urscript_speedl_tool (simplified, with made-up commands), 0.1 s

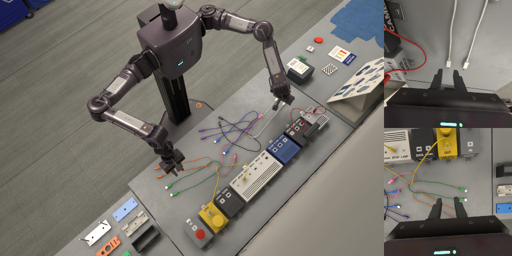R -193 1226 405, 17 97 -18, -74 0 -67, 30. L 412 1380 872, 28 91 30, -74 1 67, 26. Base. Camera 1438, -9 88 46, 99 10 0

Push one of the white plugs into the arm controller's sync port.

right: speedl(in_tool([0.000, 0.000, 0.000, 0.00, 0.00, 0.00]), a=5)
right: rq_move(187)
left: speedl(in_tool([0.020, 0.000, 0.052, -0.05, 0.02, -0.03]), a=5)
left: rq_move(195)
set_base([0.000, 0.000, 0.00])
